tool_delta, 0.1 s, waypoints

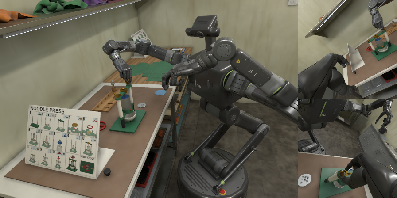R -177 484 1137, 1 100 0, 66 0 -75, 8, tips 15 32 124, 16 64 126, 7 45 63, -10 43 56, -22 41 51. L 72 352 701, -29 96 7, 93 30 -24, 66, tips 15 -6 124, 24 -87 125, 7 -88 125, -10 -41 66, -21 -39 60. Base. Camera 736, -5 48 88, 99 10 0

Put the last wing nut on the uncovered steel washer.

R498498498500500500502t500498500i500502500m500500500r500500500l501499501 L500501500500500500501t499500500i500500500m500499500r500500500l500500500 B500500500
